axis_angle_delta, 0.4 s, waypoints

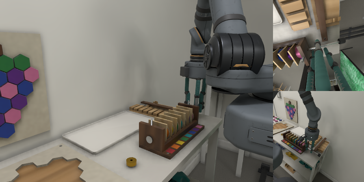R 341 -133 49, 0 0 -100, 50 -86 0, 42. Base. Camera 53 609 308, 61 -76 -23, -78 -63 0

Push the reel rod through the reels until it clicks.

position: 0.4 -8.6 1.7; rotation: 0.24 -0.05 0.97 23.0
